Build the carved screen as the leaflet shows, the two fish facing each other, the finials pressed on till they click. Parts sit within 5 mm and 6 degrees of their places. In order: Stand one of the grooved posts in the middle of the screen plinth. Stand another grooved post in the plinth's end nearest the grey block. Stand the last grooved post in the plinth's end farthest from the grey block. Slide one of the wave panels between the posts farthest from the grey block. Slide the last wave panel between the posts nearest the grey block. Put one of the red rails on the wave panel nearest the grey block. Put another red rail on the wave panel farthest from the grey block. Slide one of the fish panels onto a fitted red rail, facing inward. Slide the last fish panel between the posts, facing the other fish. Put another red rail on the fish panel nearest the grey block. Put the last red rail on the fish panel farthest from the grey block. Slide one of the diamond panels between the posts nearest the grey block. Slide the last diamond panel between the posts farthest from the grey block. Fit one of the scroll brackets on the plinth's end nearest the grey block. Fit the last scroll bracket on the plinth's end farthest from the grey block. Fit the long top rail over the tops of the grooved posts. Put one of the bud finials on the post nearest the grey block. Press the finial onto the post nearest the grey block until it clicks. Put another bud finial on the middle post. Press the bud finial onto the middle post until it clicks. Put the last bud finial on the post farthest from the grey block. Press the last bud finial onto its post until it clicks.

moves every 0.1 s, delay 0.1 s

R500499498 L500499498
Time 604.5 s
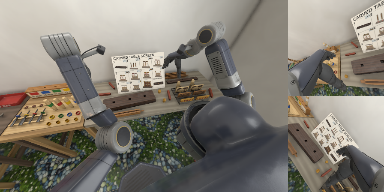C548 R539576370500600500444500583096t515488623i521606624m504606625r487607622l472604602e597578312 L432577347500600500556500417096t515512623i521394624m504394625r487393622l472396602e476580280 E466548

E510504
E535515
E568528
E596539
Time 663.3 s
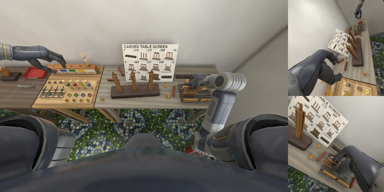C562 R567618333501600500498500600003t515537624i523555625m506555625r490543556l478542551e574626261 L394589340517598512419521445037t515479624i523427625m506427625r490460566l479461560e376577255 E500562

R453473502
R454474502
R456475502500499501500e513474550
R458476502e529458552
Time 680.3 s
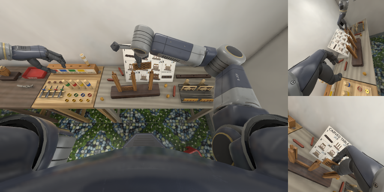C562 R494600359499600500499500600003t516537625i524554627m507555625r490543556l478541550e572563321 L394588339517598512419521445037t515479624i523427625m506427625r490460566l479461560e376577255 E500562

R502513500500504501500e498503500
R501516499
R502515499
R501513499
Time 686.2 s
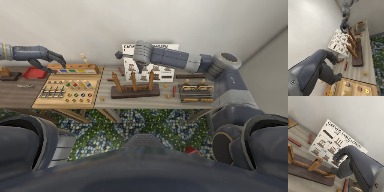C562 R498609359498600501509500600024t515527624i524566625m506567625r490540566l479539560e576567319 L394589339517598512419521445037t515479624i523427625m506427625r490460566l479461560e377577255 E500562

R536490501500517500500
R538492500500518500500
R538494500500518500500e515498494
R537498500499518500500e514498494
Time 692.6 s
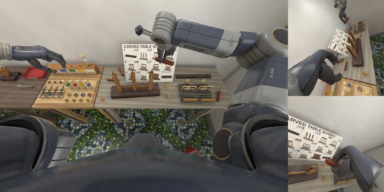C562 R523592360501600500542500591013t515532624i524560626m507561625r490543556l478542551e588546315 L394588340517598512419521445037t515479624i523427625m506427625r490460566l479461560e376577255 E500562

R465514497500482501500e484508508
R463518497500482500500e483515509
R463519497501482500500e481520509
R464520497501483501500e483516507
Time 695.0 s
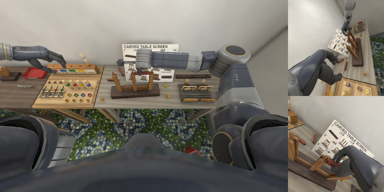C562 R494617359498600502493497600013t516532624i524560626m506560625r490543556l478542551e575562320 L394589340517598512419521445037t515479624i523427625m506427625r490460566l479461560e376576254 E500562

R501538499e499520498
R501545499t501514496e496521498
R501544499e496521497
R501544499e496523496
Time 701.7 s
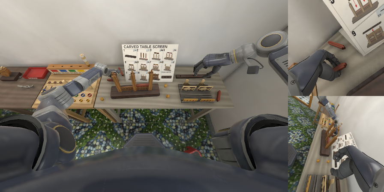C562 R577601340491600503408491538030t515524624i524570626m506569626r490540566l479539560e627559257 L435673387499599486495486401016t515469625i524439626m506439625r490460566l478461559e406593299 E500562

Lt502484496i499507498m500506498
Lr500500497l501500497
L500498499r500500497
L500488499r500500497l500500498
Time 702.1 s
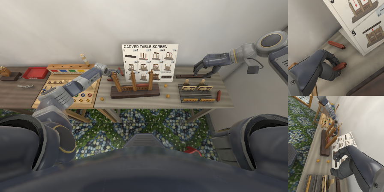C562 R577601340491600503408491538030t515524624i524570626m506569626r490540566l479539560e627559257 L434673387499599486495486401014t515467625i524439626m507438625r490460562l479460556e406593299 E500562

L500475499i498508497r500500497l500500498
L501462497501499500500
L504453495m499507497r500499497l500499498e484481498
L505448494501499500500e485478500
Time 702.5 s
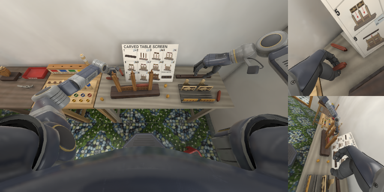C563 R577601340491600503408491538030t515524624i524570626m506569626r490540566l479539560e627559257 L435664386499599487496487401014t515467625i524439625m507438625r490460559l479460554e402590297 E500562

L505447495501498500500e487478500
L505446495501498500500r499499499l500499499e489478501
L506445495501499499500e490477502
L505446494501499500500e492476503
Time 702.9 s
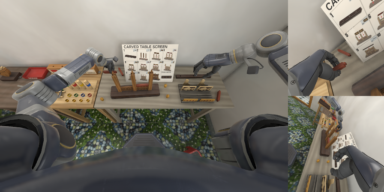C562 R577601340491600503408491538030t515524624i524570626m506569626r490540566l479539560e627559257 L437641385499599489498489401014t515467625i524438625m506438625r490459557l478459552e396581297 E500562

L506446494501498500500r500498499e495476504
L507448493e496475504
L509452491501499500500e497476504
L513458487501498500500
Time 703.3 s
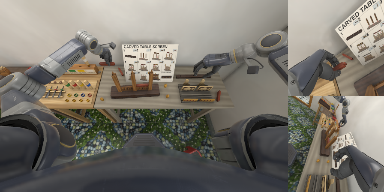C562 R577601340491600503408491538030t515524624i524570626m506569626r490540566l479539560e627559257 L441615382499600491500491400014t515467625i524438625m506438625r490457556l478459551e392567298 E500562

L517463484501498500500
L522471481501499500500
L526479478501499500500
L530488474501498499500e506492507
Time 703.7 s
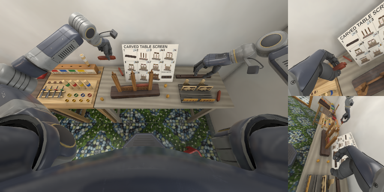C562 R577601340491600503408491538030t515524624i524570626m506569626r490540566l479539560e627559257 L447601376499600493503493400014t515467625i524438625m506438625r490457556l478459551e392563299 E500562

L533496471501498499500e507493508
L536505469501499500500
L536511469501499500500
L528515475501499500500
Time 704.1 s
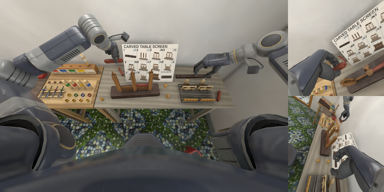C562 R577601340491600503408491538030t515524624i524570626m506569626r490540566l479539560e627559257 L464600363500600495505495400014t515467625i524438625m506438625r490457556l478459551e396561304 E500562

L518516483
L508510491
Lt501486495
hold
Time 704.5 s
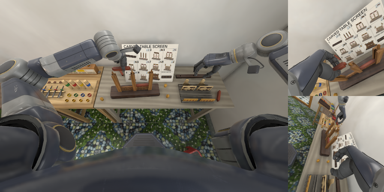C562 R577601340491600503408491538030t515524624i524570626m506569626r490540566l479539560e627559257 L471605357500600496506496400014t515467625i524438625m506438625r490457556l478459551e398563305 E500562

hold
hold
hold
L499502500499499500500
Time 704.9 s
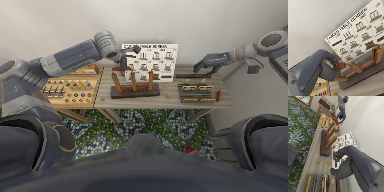C562 R577601340491600503408491538030t515524624i524570626m506569626r490540566l479539560e627559257 L471605357500600496506496400014t514467624i524439625m506438625r490457556l478459551e398563305 E500562

L499505500498499500500
L499508500498499500500
L499510500
L500513499499500500500e501503500
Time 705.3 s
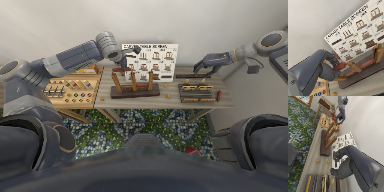C562 R577601340491600503408491538030t515524624i524570626m506569626r490540566l479539560e627559257 L471608357500600493507493401014t514467624i524439625m506438625r490457556l478459551e399564306 E500562

L500515499
L499515499
L499514499
L499510499
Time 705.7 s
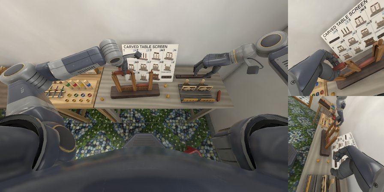C562 R577601340491600503408491538030t515524624i524570626m506569626r490540566l479539560e627559257 L471616357500600492507492401014t514467624i524439625m506438625r490457556l478459551e399568305 E500562

L499506499
L499503499
hold
hold
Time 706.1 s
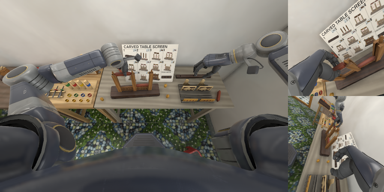C562 R577601340491600503408491538030t515524624i524570626m506569626r490540566l479539560e627559257 L471617357500600493507493401014t514467624i524439625m506438625r490457556l478459551e399569305 E500562

L499519499
L499538499e501517496
L499545499e502520495
L499544499e504521495
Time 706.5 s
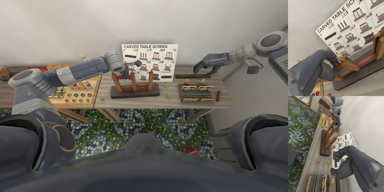C562 R577601340491600503408491538030t515524624i524570626m506569626r490540566l479539560e627559257 L471631357500600492507492401014t514467624i524439625m506438625r490457556l478459551e399575303 E500562

L500543499e505521495
L500541498e505519495
L499532498
L499521499
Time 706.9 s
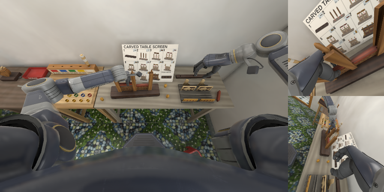C562 R577601340491600503408491538030t515524624i524570626m506569626r490540566l479539560e627559257 L471648357500600492507492401014t514467624i524439625m506438625r490457556l478459551e401584301 E500562

L499513499
L500507499
L499503499
L499501499
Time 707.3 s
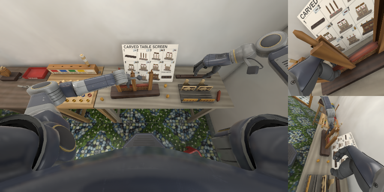C562 R577601340491600503408491538030t515524624i524570626m506569626r490540566l479539560e627559257 L471652357500600493507493401013t514467624i524439625m506438625r490457556l478459551e402586300 E500562

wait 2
Lt501493498i500504499m500504498
L499500499t500499500i500499500m500500501
Lt500501500i500498500m500498500
Lt500502500i500497500m500497500
Lt500503500i500496500m500496500
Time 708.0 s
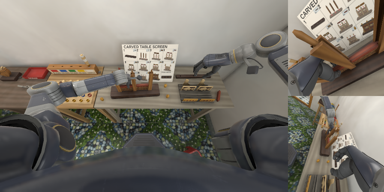C562 R577601340491600503408491538030t515524624i524570626m506569626r490540566l479539560e627559257 L471652357500600493507493401017t514469624i524437625m506437625r490457556l478459551e402586300 E500562

Lt500507500i500494500m500494500r500501502l500501502
Lm500496500r500500504l500501504
Lt501504500r500501503l500501503
Lr500503504l501501505
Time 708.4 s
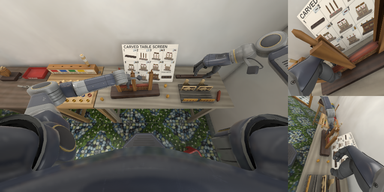C562 R577601340491600503408491538030t515524624i524570626m506569626r490540566l479539560e627559257 L471652357500600493507493401028t514475624i524432625m506431625r490458558l478459553e402586300 E500562

Lr500502504
Lr500502504l501501504
Lr500500502l500500502
L499491499r500500502l500500501
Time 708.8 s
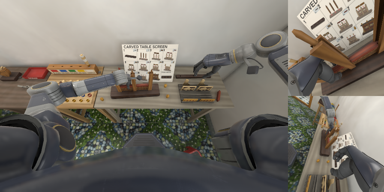C562 R577601340491600503408491538030t515524624i524570626m506569626r490540566l479539560e627559257 L471652357500600493507493401030t515476624i524431625m506431625r490460563l479461558e402586300 E500562

L499477498
L500469494r500500502e495485504
L501470486e494485503
L501473477e493490499
